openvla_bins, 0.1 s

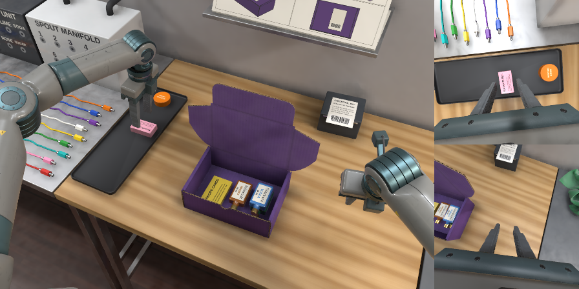R 323 128 928, 12 31 94, 97 16 -18, 38. L -227 -86 1248, -11 62 77, 40 -69 61, 56. Base. Camera 1785, -2 -67 -74

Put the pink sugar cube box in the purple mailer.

128 128 128 128 128 128 76 128 133 133 128 127 127 112 128 128 128
